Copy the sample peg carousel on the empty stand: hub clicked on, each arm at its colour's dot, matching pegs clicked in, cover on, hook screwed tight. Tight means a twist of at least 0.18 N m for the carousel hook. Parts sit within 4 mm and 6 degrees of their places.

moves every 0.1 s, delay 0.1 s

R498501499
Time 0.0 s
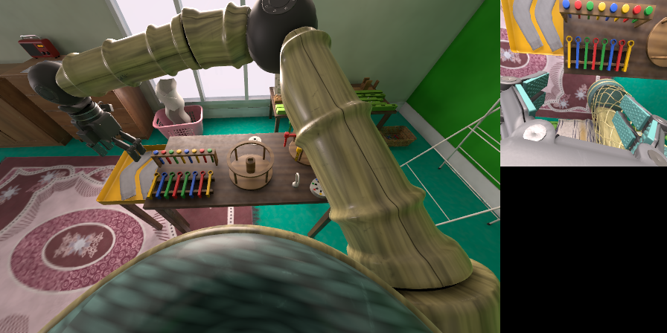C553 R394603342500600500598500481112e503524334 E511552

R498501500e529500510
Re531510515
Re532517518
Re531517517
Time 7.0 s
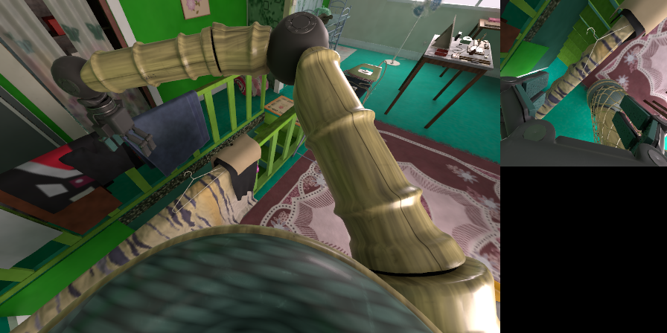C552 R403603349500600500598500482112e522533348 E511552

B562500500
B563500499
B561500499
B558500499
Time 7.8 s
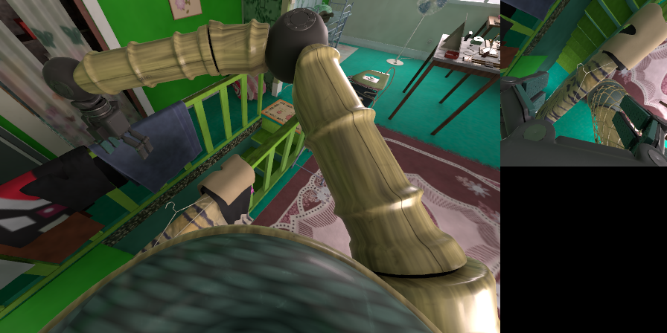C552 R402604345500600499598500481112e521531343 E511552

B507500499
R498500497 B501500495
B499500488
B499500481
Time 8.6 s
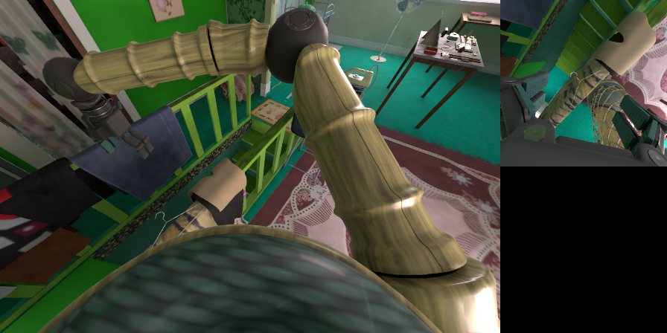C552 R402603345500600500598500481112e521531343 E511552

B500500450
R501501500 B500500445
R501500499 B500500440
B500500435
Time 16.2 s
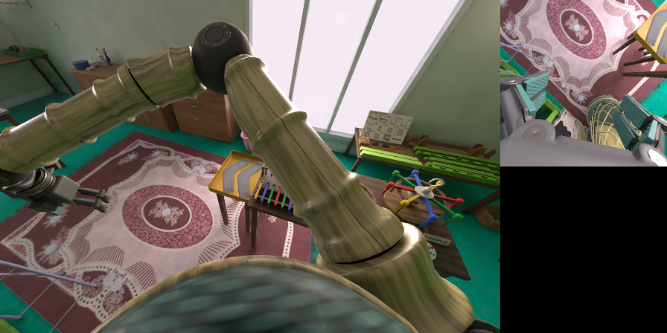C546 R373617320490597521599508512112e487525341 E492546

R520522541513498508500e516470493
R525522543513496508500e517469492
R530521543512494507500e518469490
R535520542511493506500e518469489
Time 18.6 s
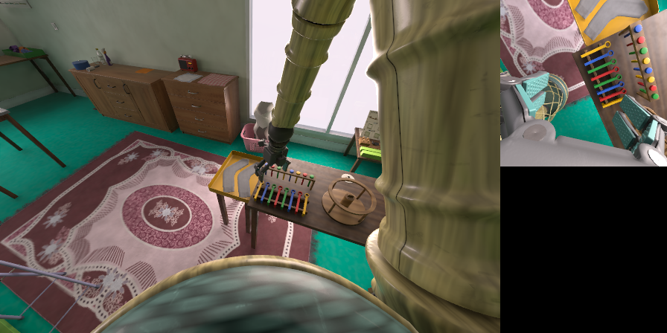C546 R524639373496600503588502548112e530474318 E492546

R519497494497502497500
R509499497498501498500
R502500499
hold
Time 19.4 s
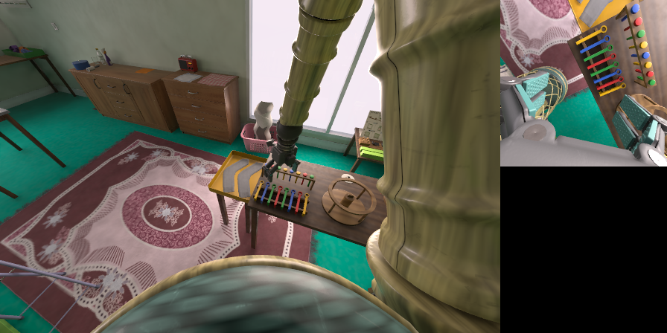C546 R532637370500600499589501546112e530473317 E492546

hold
R499502500
hold
hold
hold
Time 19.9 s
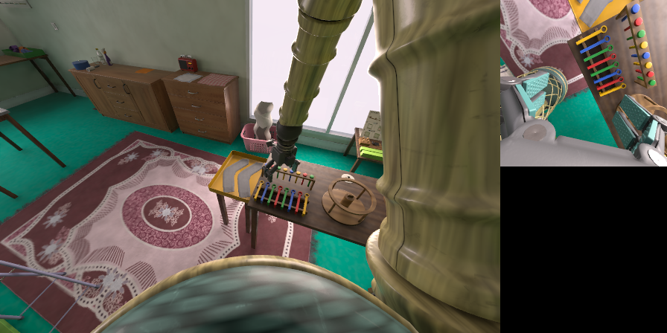C546 R532638370500600499589501546112e530473317 E492546

hold
R508502497500501500460
R519505495500502500460
R535509491500504500460
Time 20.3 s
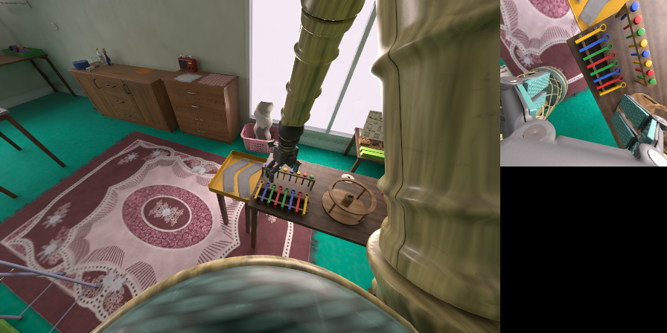C546 R534638370500600499589501545104e531473317 E492546

R548512487500506500460
R555513485500507500467
R558513483500507499500
R559513483500507499500
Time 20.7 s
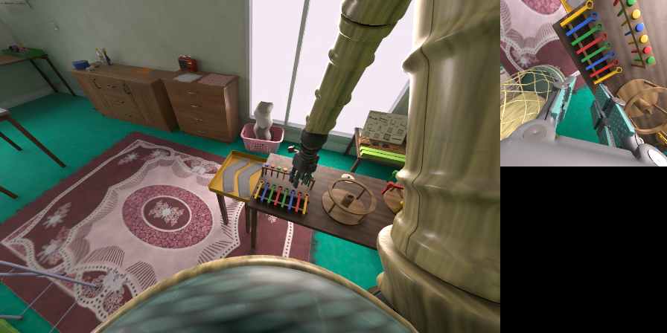C546 R555643364499600499593501538038e545474321 E492546

R558513484500507499500
R558513484500506499500
R559513483500507499500
R559513482500507499500
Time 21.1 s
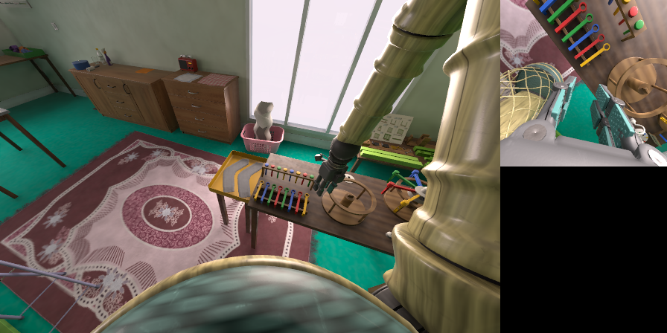C546 R580648357499600499596501528038e566476323 E492546

R559513483500507499500
R559513484500507499500
R559514484500507499500
R558513484500507499500
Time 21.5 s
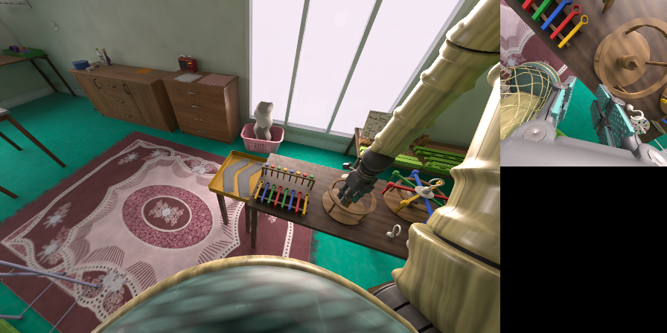C546 R606654349499600499598501518038e588480322 E492546

R559513484500507499500
R559513484501507498500
R558513484501507498500
R559512484500507499500
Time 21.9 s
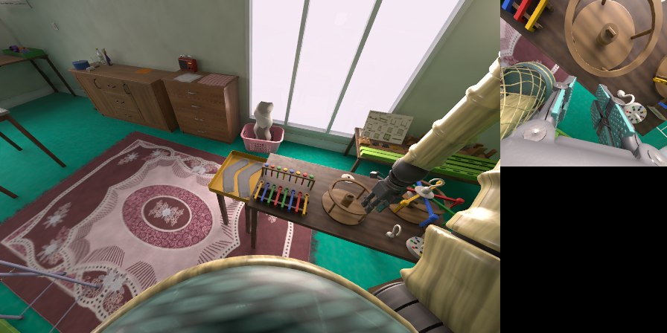C546 R631660342499600500600501507038e608486318 E492546

R559512483500507499500e533513486
R558513484500507499500
R558513485500507499500
R559512484500507499500
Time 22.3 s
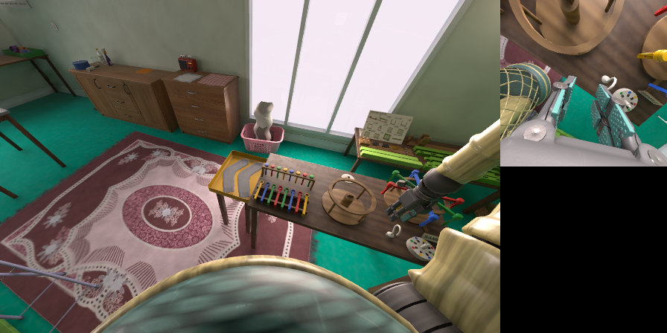C546 R657666335499600500600501497038e625493311 E492546

R559512483500507499500
R558513483500507499500
R557514484500507499500
R556517485500507499500
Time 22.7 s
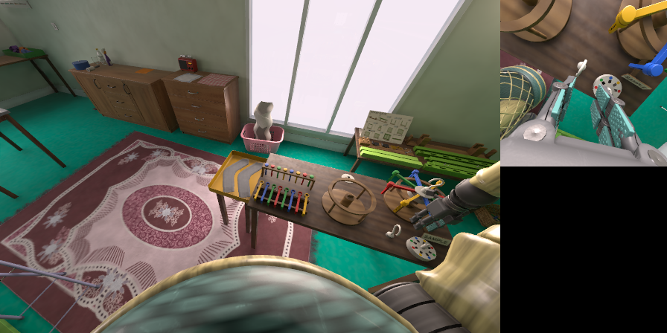C546 R682671328499600500599501486038e640502304 E492546

R552523485500506499500
R541535488500505499500
R528543492500504499500
R514537496
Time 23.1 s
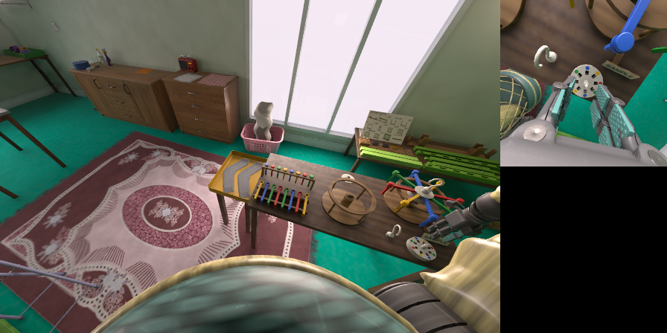C546 R701681323499600500598501479038e653516299 E492546

R504525499
R498512500
R495502500
R493497500
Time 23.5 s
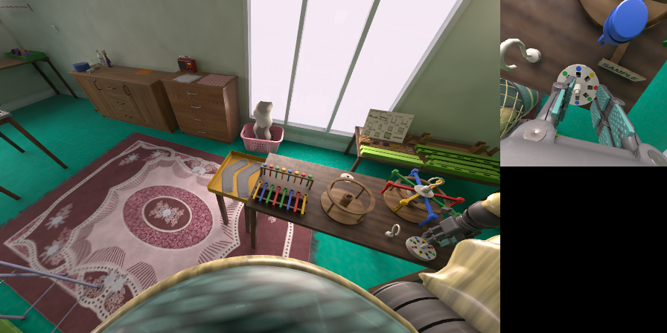C546 R701695320499600499597501477038e653526299 E492546

R491495500
hold
R492494500
hold
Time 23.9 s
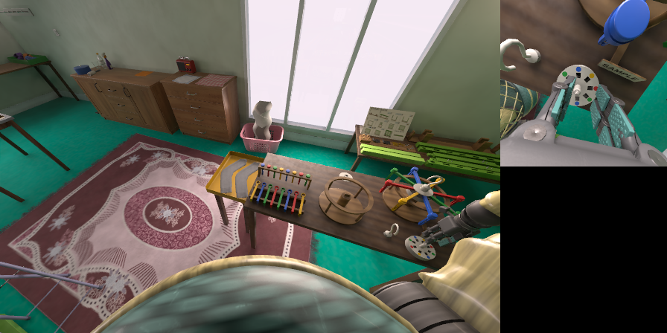C546 R694696320499600499597500477038e644522299 E492546

hold
hold
hold
hold
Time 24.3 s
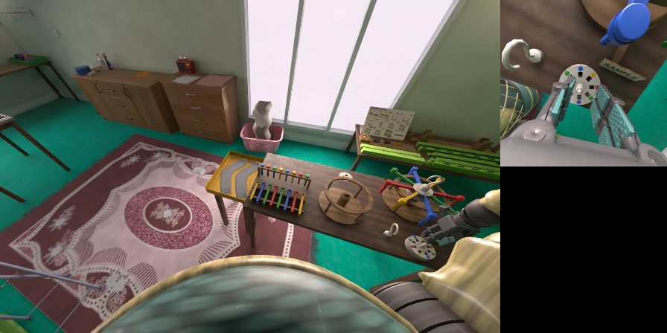C546 R692694319500600500597500477038e642520299 E492546

hold
hold
hold
R500502500
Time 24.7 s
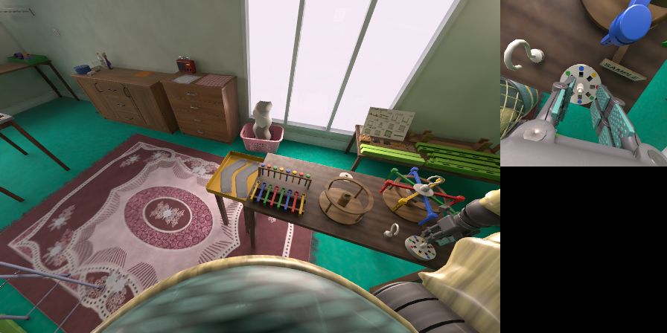C546 R694694320500600499597500477038e644520299 E492546

hold
R497504496
R494507494
R494518495
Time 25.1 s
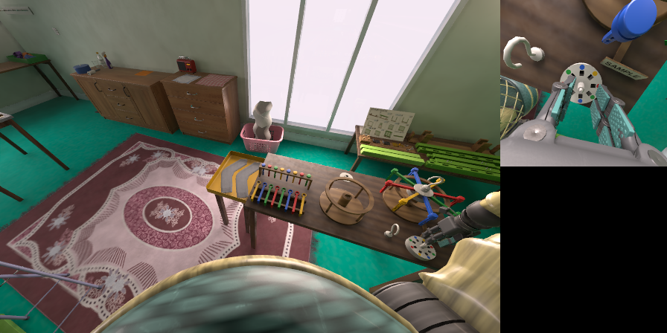C546 R695695318500600499597500477038e646521299 E492546

R497529498
R499532499
R501528500
R502520499501500500500
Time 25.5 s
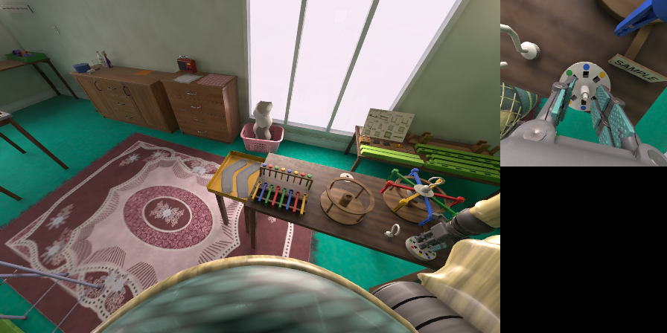C546 R696705318500600499597500477038e653530300 E492546

R501513499501500500462
hold
R498502502
R498501502
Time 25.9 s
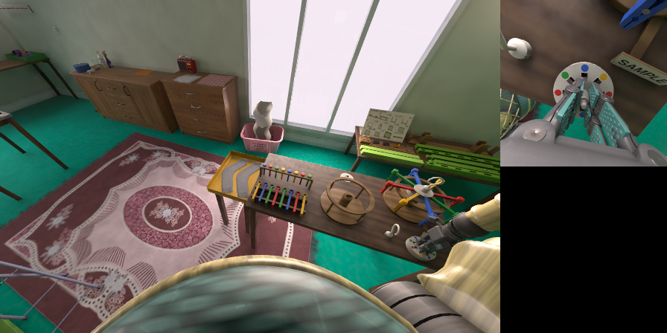C546 R697710318500600500597500477012e656536299 E492546

R498500501
R499492500
R499481500
R498464500
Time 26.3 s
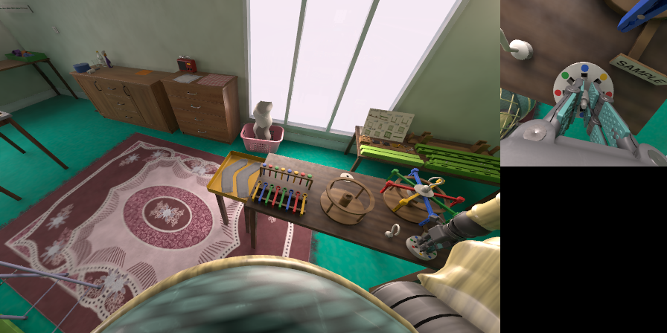C546 R697707318500600500597500477011e655535299 E492546

R497449500
R494440502
R489439504499501500500
R477448515499503500500
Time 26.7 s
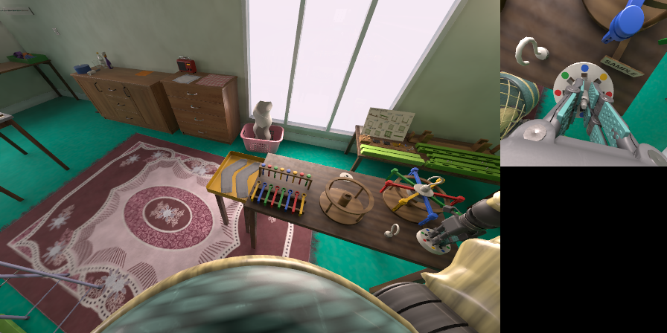C546 R693686318500600501597500476011e644517296 E492546

R464460527500504500500
R455477537500505500500e480498529
R452490541500506500500e483509535
R452499543500506501500e486515534
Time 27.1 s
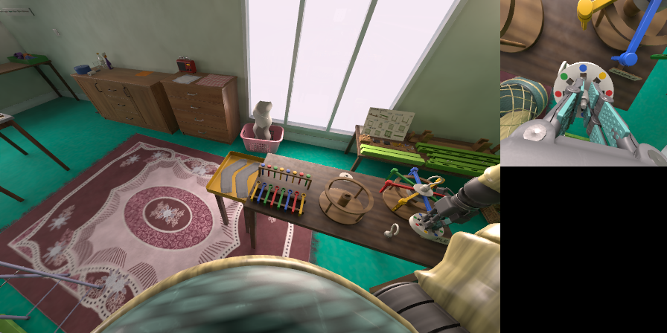C546 R680672328500600500596500471011e628501303 E492546

R453501542500506501500e488516531
R454502542500506501500e486515530
R455503543501507501500e483514530
R457504543501507501500e479512528
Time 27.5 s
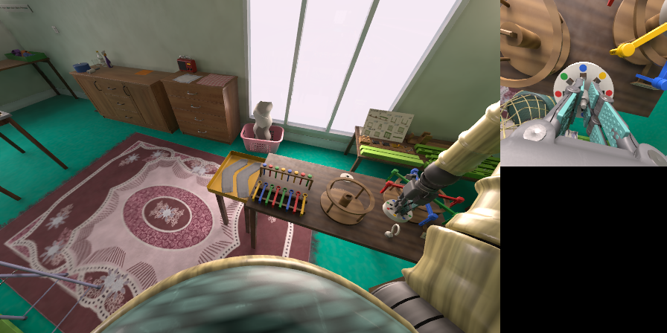C546 R662671349501600499592499461011e619501320 E492546

R459504542500506501500
R461505541500506501500
R462506540501506502500
R463508538501506502500
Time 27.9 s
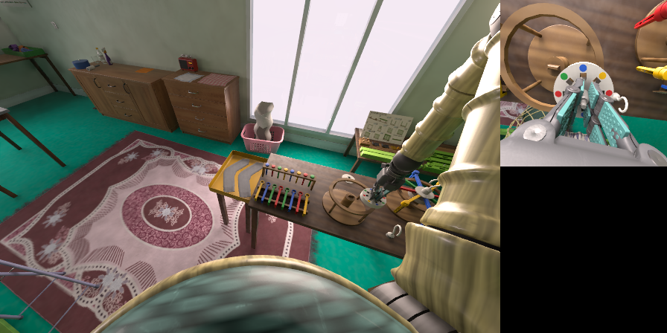C546 R648671367501600499588499452011e610504335 E492546

R463508533501506501500
R471511522
R485513509
R496511501
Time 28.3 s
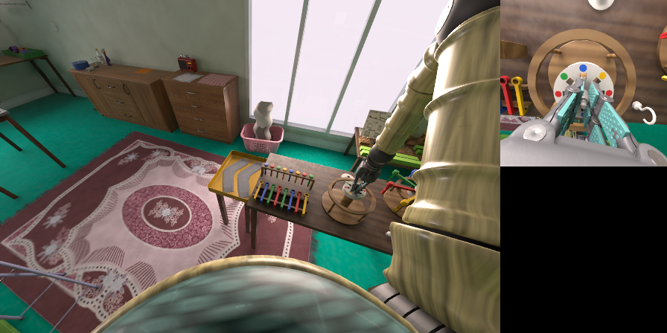C546 R634675379500600500584500446011e596508344 E492546

R502507499
R502505500500501500500
R499502500
R498500499
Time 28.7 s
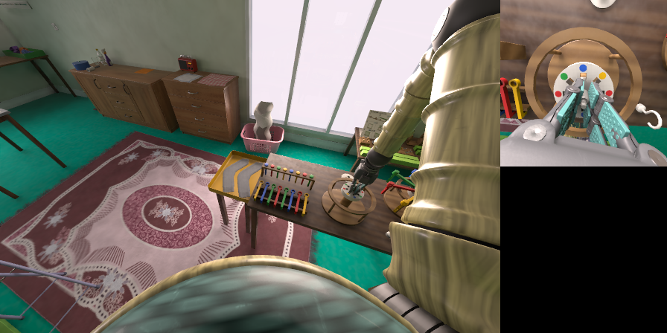C546 R634679380500600500584500445011e597511345 E492546

hold
hold
hold
hold
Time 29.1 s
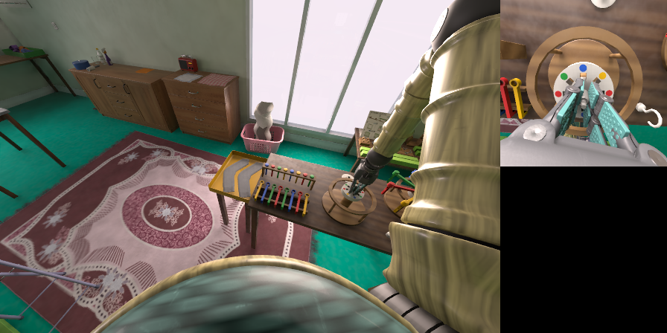C546 R635678380500600500584500445011e598511346 E492546

hold
hold
hold
R499500500
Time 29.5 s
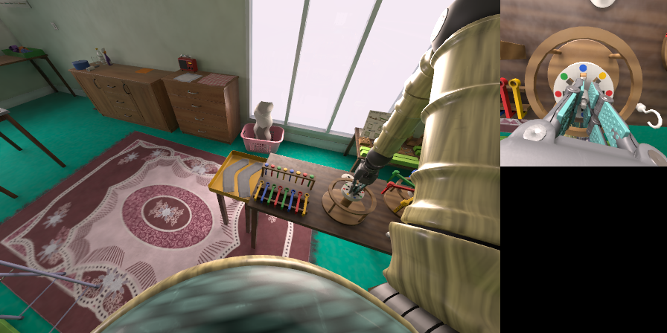C546 R634678380500600500584500445011e598511346 E492546

R499500501
hold
hold
R499500499
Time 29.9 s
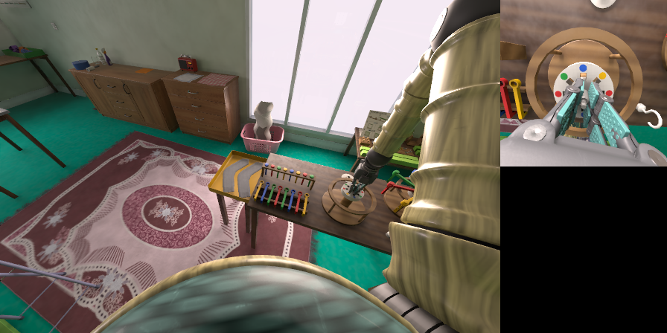C546 R634678380500600500584500445011e598511346 E492546

hold
hold
hold
hold
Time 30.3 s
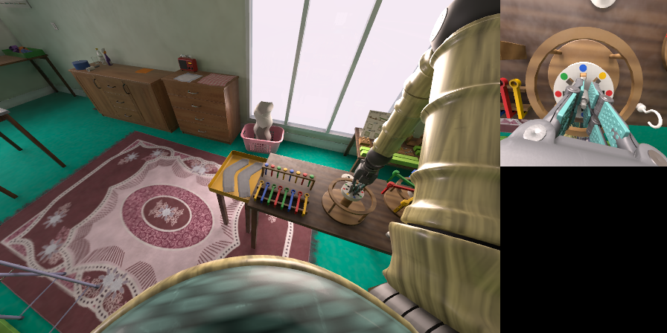C546 R634678380500600500584500445011e598511346 E492546

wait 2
R499501496500503500500
R499503493500506500500
R499505493500505500500
R499507495500504500500
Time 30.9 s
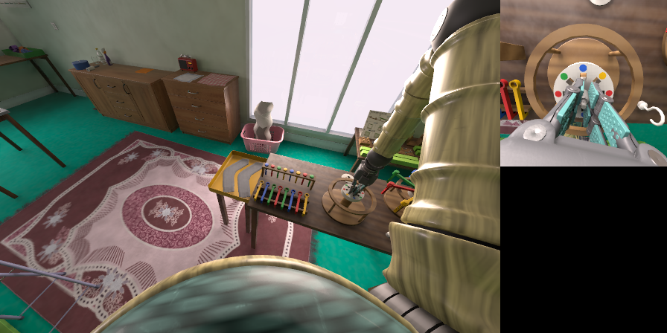C546 R634679378500600500581500442011e598511346 E492546

R499508498
R499509499
R500511499
R500511498
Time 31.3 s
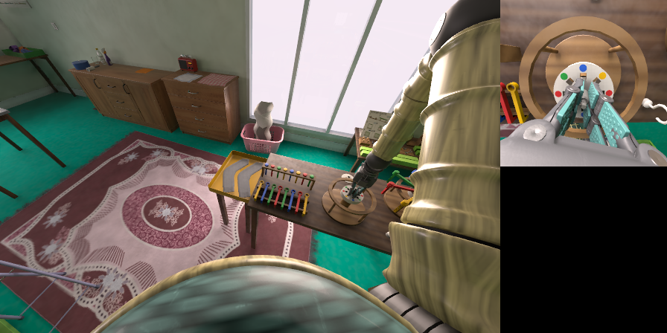C546 R634681377500600500579500439011e599513346 E492546

R499511498
R500512498
R500513498
hold
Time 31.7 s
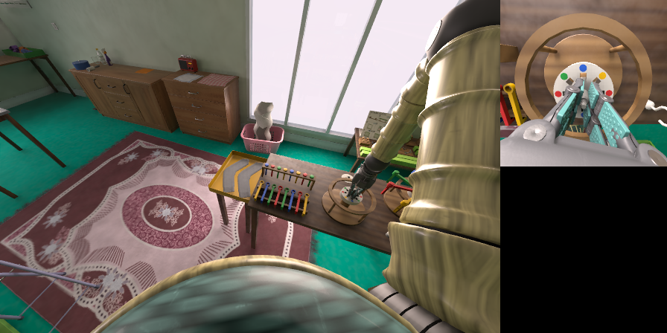C546 R634684378500600500579500439011e601516348 E492546

R499513498
hold
hold
R499508498
R499504498
